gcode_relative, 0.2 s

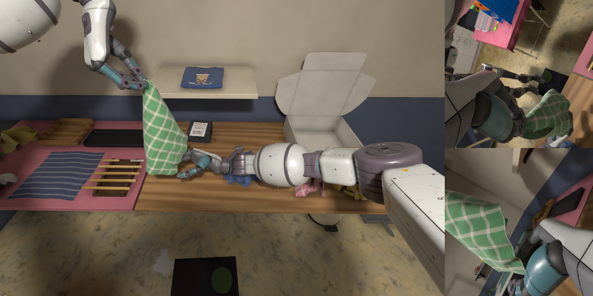R 627 159 965, -69 72 10, 72 69 0, 34, tips 21 30 153, 30 85 154, 6 85 154. L 653 213 1279, 22 -51 -83, 88 -26 39, 0, tips 20 -49 153, 30 -60 154, 6 -63 154. Base. Head 0 43. Camera 165 0 1503, 73 0 -68, 0 -100 0

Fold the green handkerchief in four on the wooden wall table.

T1 G91 G1 X0.0 Y0.0 Z0.0 A0.0 B0.0 C0.0 S34.1
